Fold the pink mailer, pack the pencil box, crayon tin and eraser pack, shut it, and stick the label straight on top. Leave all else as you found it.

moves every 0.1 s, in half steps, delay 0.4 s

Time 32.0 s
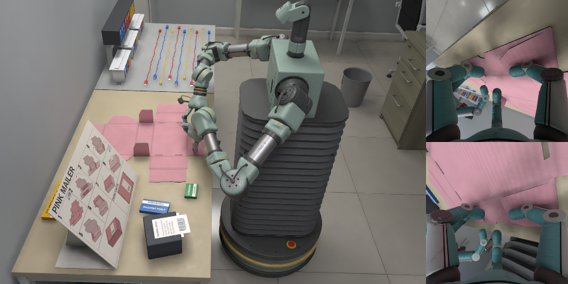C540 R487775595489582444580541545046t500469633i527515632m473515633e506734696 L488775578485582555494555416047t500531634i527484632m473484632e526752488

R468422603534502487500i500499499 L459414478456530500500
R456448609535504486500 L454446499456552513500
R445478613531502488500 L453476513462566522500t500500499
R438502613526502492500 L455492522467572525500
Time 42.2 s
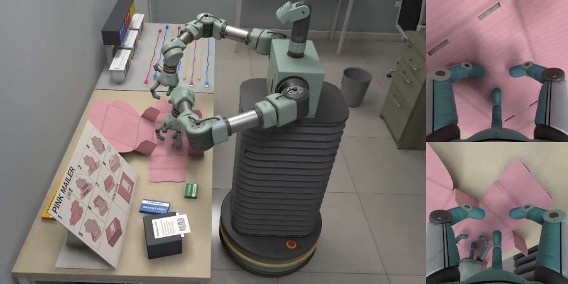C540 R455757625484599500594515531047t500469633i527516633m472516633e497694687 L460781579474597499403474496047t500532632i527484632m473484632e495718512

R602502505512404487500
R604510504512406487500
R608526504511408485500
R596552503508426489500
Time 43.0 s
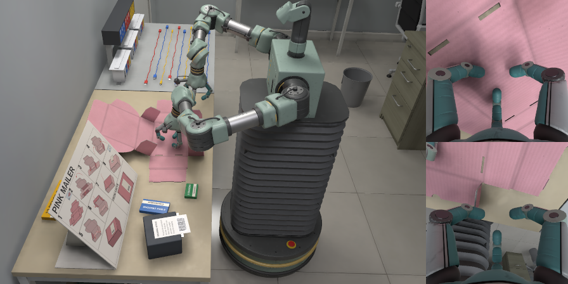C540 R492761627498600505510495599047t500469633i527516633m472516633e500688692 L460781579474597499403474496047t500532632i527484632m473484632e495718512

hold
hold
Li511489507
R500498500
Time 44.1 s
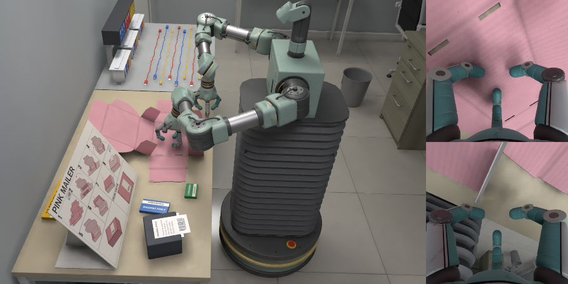C540 R499775627500600507495493600047t500469633i527516633m472516633e498696691 L460781579474597499403474496047t500532632i527484632m473484632e495718512

R451460499
R441462499
R436468500t500499501
R431476499 Li513488507
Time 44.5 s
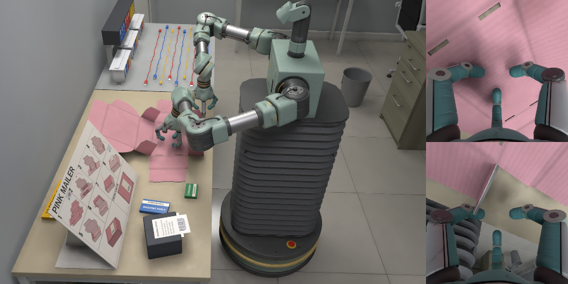C540 R495773626500600507496493600047t500469633i527516633m472516633e497695690 L460781579474597499403474496047t500532632i527484632m473484632e495718512

R428486500 Lm486493506
R428498500t500498501
R430508498 Lm486492506
R436518500
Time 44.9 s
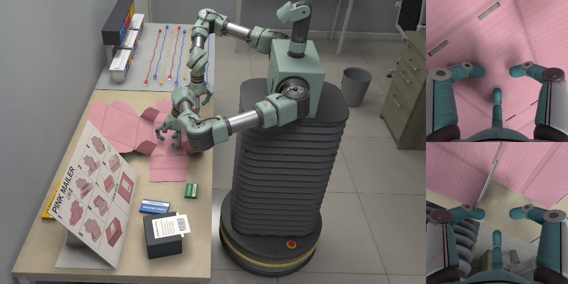C540 R487767626500600507495493600047t500469632i527516633m472516633e498691689 L460781579474597499404474496047t500532632i527485632m473485632e495718512

R444524499 Li514487507
R457526501
R470524500t500498503
R484520501
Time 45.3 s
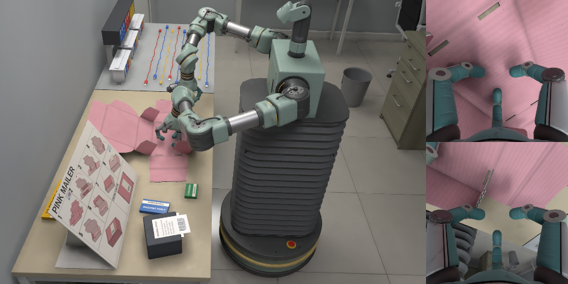C540 R476765626500600506495494600047t500469631i527516633m472516633e497689687 L460781579474597499404474496047t500532632i527485632m473485632e495718512

Rt500497503 L507524497m486492506
L506508499i515487507
L506484499
L504440501
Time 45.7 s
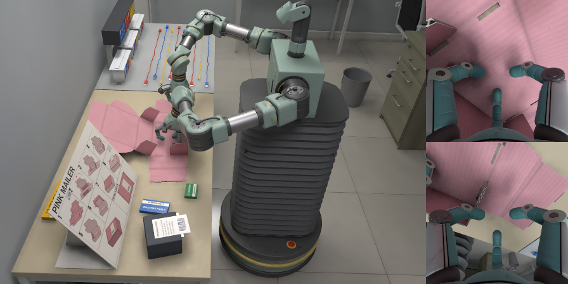C540 R467767626500600505496495600047t500469631i527516633m472516633e496691684 L460781579474597499404474496047t500532632i527484632m473485632e495718512

Rt500496504 L504396498500498500500i511491504
L491364489503484500500i501500500m504501498
L482362477505466494500i490509495m511506495
Rt500496503 L462400460508442486500t500500501i488510494m512506495
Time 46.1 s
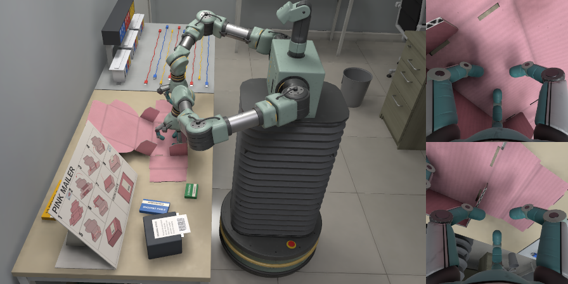C540 R467767626500600505496495600047t500470631i527516633m472516633e496691685 L460780579474597499403474496053t500532632i530481635m468483635e495717513

L449440448510422480500t500499500i491508495
L440474439512410477500
L437484437512406477500
Rt500497503 L435488436511404478500
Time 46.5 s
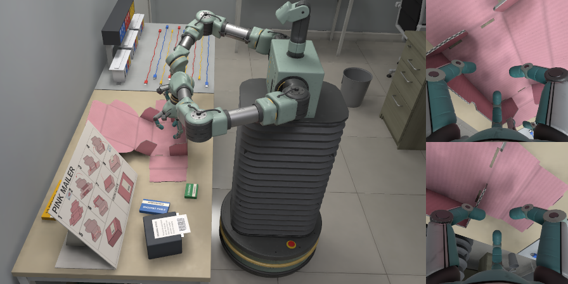C540 R467767626500600504496496600046t500470632i527516633m472516633e496691685 L459763578475597498404475489061t500531633i537476637m465480636e494705511

L435488436511406478500t500501502
L439490438511408478500t500501501
L443490442510416480500t500501499
L460494456506438485500
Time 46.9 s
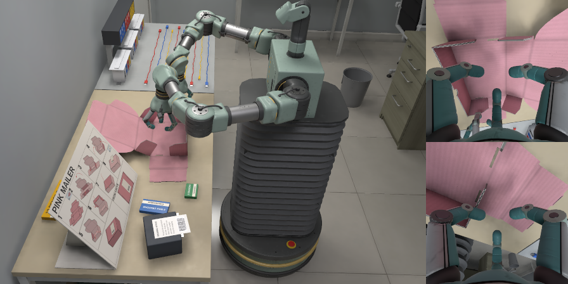C540 R467767626500600504496495600046t500470631i527516633m472516633e496691685 L451755568489599496417489445048t500531633i528484633m472484633e494702511

L477494474503462492500t500500499
Rt500497504
L500498497500494500500
hold
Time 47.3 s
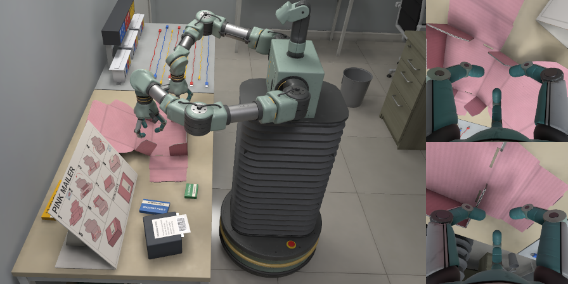C540 R467767626500600505496495600046t500470631i527516633m472516633e496691685 L440753557505600501461503408048t500532633i528484633m472484633e493701515

Rt500497503
hold
hold
hold
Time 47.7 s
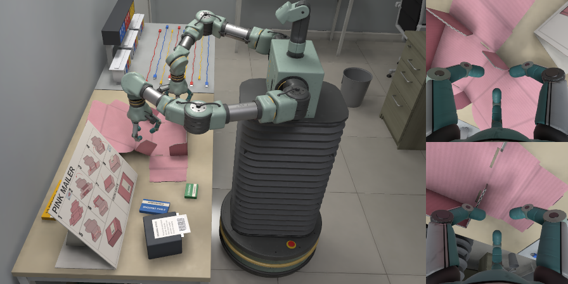C540 R467767626500600504496496600046t500471631i527516633m472516633e496691685 L438753555507600503472504404048t500532633i528484633m472484633e493701515

hold
L500498503
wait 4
Lt500489501i500500504m506504503
Li508495504
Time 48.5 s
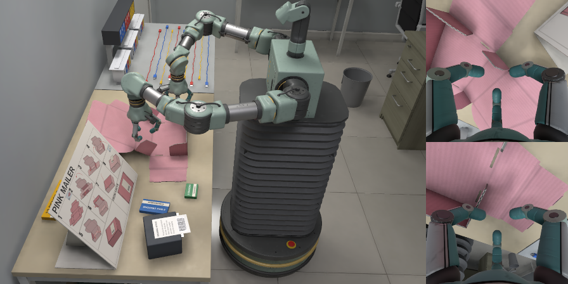C540 R467767626500600504496495600046t500471631i527516633m472516633e496691685 L438753555507600503472504404048t500532633i528484633m472484633e493701516

Lt500491501i509495504m506504503
Lt500497502i514492503m506503503
Li515491502m503502503
Lt500500501i515491501m500500504
Li514492500m498499504
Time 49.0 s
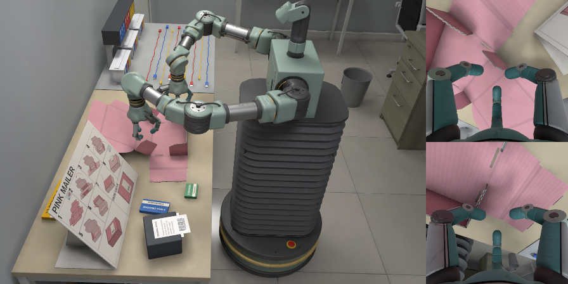C540 R467767626500600504496496600046t500471631i527516633m472516633e496691685 L438753555507600503472504404041t500522634i532482636m477487636e493701516

Rt500496503 Li511494500m497498504
Lt500501501i509495501m496498504
Lt500501502i507496501m496498504
Lt500503504i506496500m496498503
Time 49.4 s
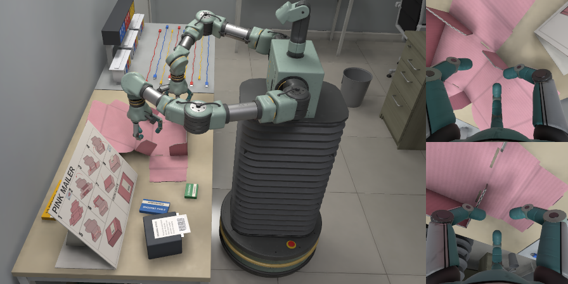C540 R467767626500600504496496600046t500471631i527516633m472516633e496691685 L438753555507600503472504404051t500521635i549472639m479488640e493701516

Lt500504506i506496500m497498502
Lt500506506i506497500
Lt500507506i505497501
L500514500t500507504i505497500
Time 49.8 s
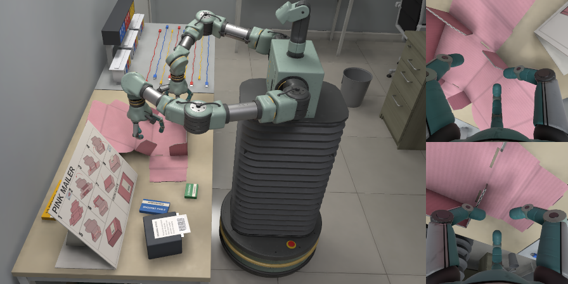C540 R467767626500600504496496600046t500470631i527516633m472516633e496691685 L438753555507600503472504404064t500521637i560465640m474485645e493701516

L499538502497496500500t500504503i505497500
Rt500497503 L498558503496494499500i505497500
L499560504i505497499
L500548503i505497499
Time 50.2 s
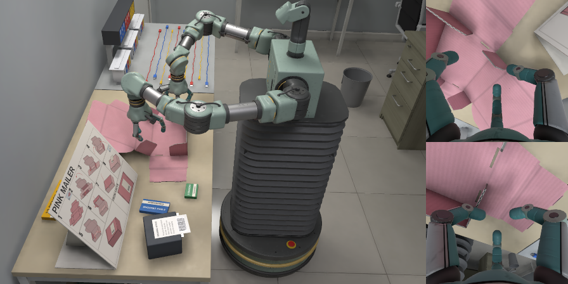C540 R467767626500600504496496600046t500470631i527516633m472516633e496691685 L438753555507600503472504404077t500529645i567461640m472484647e493701516

L502528501i505497499
Li505497499
L502502501i505497499
Li505497499
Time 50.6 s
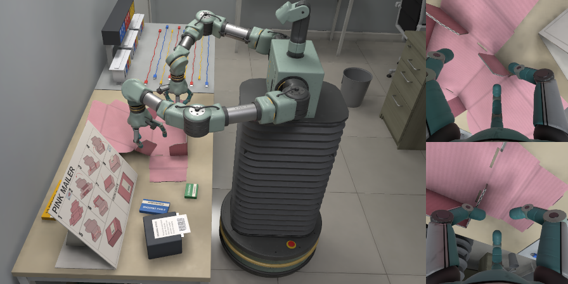C540 R467767626500600504496496600046t500470631i527516633m472516633e496691685 L437762555507600501474503403083t500532647i573458640m472484647e492706517

Li505497498
Li505497498
Li506497497
Lt500490500i505497497m509505500
Lt500492503i505497496
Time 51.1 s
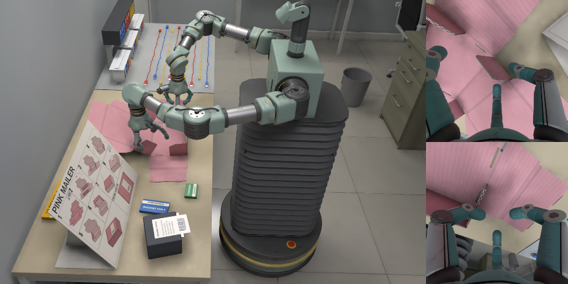C540 R467767626500600504496496600046t500470631i527516633m472516633e496691685 L437764556507600501474503403090t500532647i582453638m472484647e492708517

Lt500491503i505497497m515509495
Lt500488500i504498497m515509493
Lt500484497i503498498m514508492
Lm512507493
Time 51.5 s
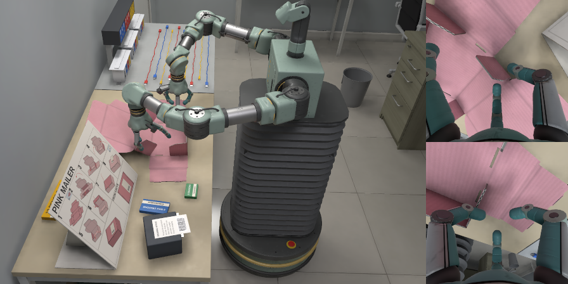C540 R467767626500600504496496600046t500470631i527516633m472516633e496691685 L437764556507600501474503403088t500527647i588449635m476486647e492708517

Lm511506494
Lt500495499m510506495
Lt500493498m509507495
Lt500490496
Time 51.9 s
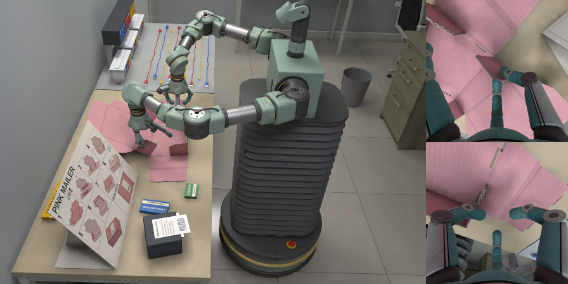C540 R467767626500600504496496600046t500470631i527516633m472516633e496691685 L437764556507600501474503403069t500512648i593446631m493496640e492708517

Lt500488494
Lt500486492
Lt500485491
hold
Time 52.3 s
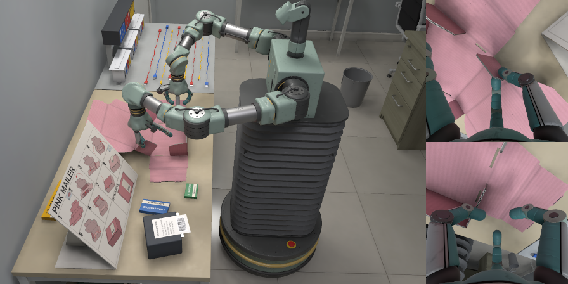C540 R467767626500600504496495600046t500470631i527516633m472516633e496691685 L437764555507600501474503403067t500511648i594446630m497497639e492708517

hold
hold
L523498502500500497500
L545496503500500493500
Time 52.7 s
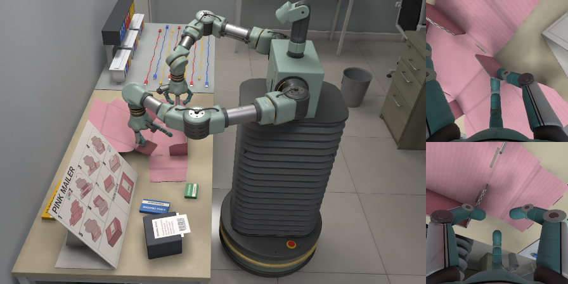C540 R467767626500600505496495600046t500471631i527516633m472516633e496691685 L437764555507600501474503403066t500509647i594446630m498495639e492708517

L564500504500498490500e512516469
L568508505499498487500
L565516505
L556520504500498493500
L548522505
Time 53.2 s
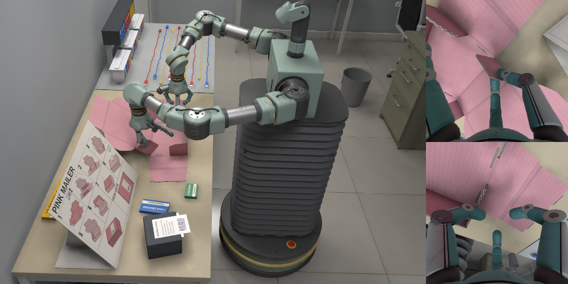C540 R467767626500600504496496600046t500470631i527516633m472516633e496691685 L439764556508600501474503403066t500508647i594446630m498494639e493708515

L538524503501498498500
L529520504500500503500
L523518502501500508500
Rt500497503 L516514502501500513500
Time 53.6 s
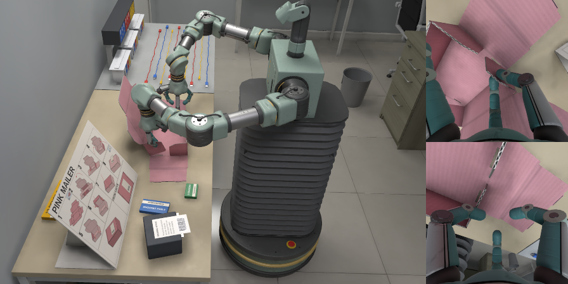C540 R467767626500600505496495600046t500471631i527516633m472516633e496691685 L450766556513599500476503403066t500507646i594446630m499493639e495711510

L514510501500500517500
Lt500502501
R503510502 Lt500501501i496503504
R503500502 L503506500t500499500i494504506
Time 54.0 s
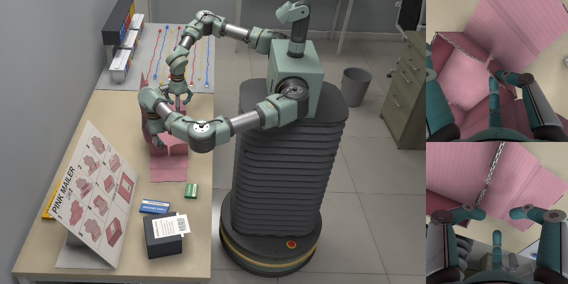C540 R467767626500600505496495600046t500471631i527516633m472516633e496691685 L455769557511599501476503403066t500506646i594446630m499492640e497714506

R500484507504500498500 Lt500494497i493505507
R489460529496498499500 Lt500489494i492505507
R473444557484496498500 Lt500486492i491505508
R456456594468494499500t500500499
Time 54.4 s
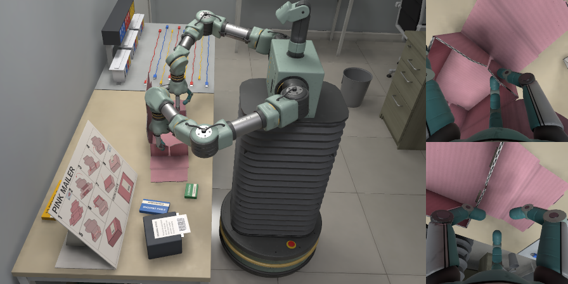C540 R467767626499600505496495600046t500470631i527516633m472516633e496691685 L456769557504600501476502403068t500510647i596444628m498495639e499716503

R444490618458494499500
R446540619452494498500
R456570601454496499500
R473568567466498500500
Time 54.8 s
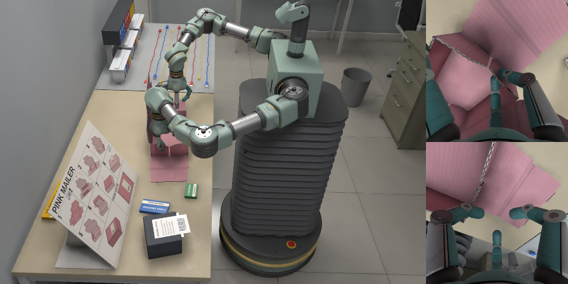C540 R465763629500600503495497600048t500468634i527516633m472516633e498689688 L456770557504600501476502403067t500510647i596445629m499495639e499716503

R487544535480498500500
R496516512 L501504498
R500504500497500500500
hold
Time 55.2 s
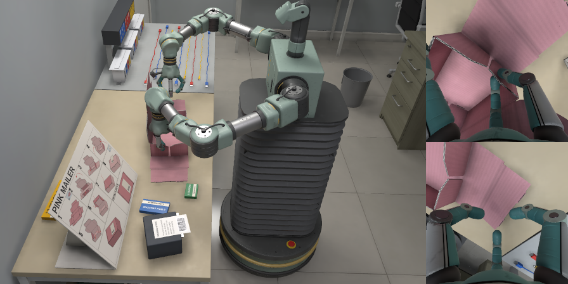C540 R456765646502597478492522597048t500468633i527516633m472516633e507697707 L456770557504600501476502403067t500509647i596445629m499495639e499716503

hold
R503498500
hold
R500516500500498500500t500496504i504502504m497502504
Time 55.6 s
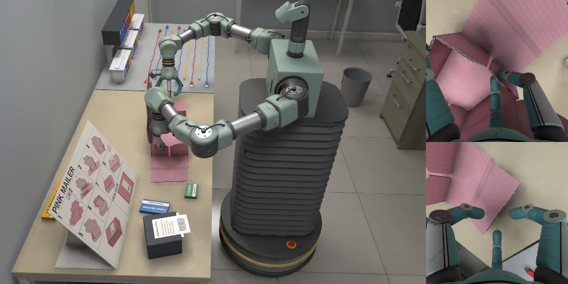C540 R454771651502595469491531595048t500468633i527516633m472516633e509703711 L456770557504600501476502403067t500509647i596445629m498495639e499716503

R498546499497496500500t500497503
R499560492491496499500
R500544480483498500500
R501516468474500498500
R503496462467500498500
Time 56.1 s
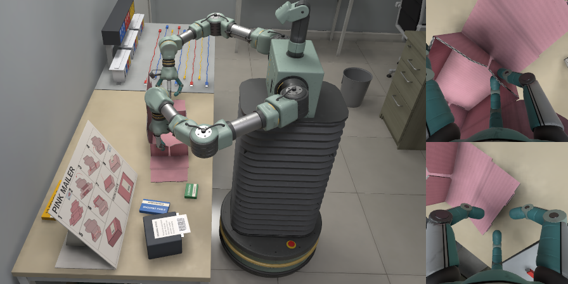C540 R454772651502595469491531595052t500466635i529517635m471517635e509705710 L456770557504600501476502403067t500509647i596445629m498495639e499716503

R504476464467500498500
R505450466474500498500
R504428468
R505414466
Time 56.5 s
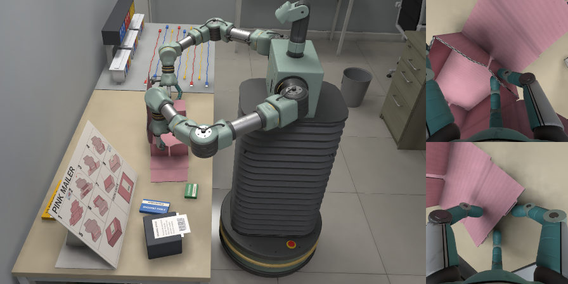C540 R454779648503592462490539592055t500465636i531518637m469518637e509710710 L456770557504600501476502403067t500509647i596445629m499495639e499716503

R505410456493500500500
R506406440481500499500
R506408423474504498500i500499500
R509420413471508499500
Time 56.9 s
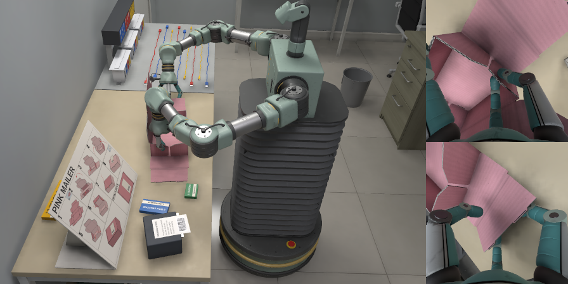C540 R454772642504585447491553584055t500465636i531518637m469518637e510711711 L456770557504600501476502403067t500509647i596446629m498495639e499716503

R509440410475526494500
R510466411479550485500t500499501i500498501
R510486421488570476500
R511500437502578474500i499500500m499498500
